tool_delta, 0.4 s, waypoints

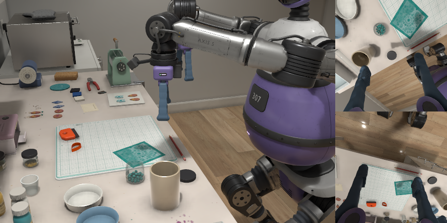R 52 355 1168, 0 100 0, 27 0 -96, 100. L -11 361 875, 0 100 0, 4 0 100, 100. Camera 570, 0 39 92, 100 0 0

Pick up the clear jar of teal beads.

R500500560 L504499563
